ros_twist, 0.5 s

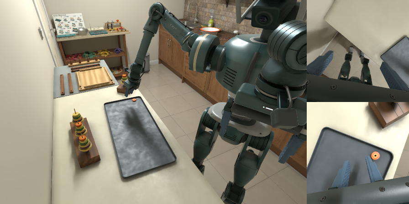R 147 -628 94, 2 -38 -92, -100 -4 0, 36. L 474 81 403, 0 0 -100, 0 -100 0, 110. Base. Camera 807 68 690, -65 -49 -57, -60 80 0

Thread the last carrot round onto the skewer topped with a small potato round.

right_twist: {linear: {x: -0.091, y: -0.010, z: -0.051}, angular: {x: 0.00, y: 0.00, z: -0.17}}
right_gripper: {position: 0.036}
left_twist: {linear: {x: 0.000, y: 0.000, z: 0.000}, angular: {x: 0.00, y: 0.00, z: 0.00}}
left_gripper: {position: 0.110}
cmd_vel: {linear: {x: 0.000, y: 0.000}, angular: {z: 0.000}}
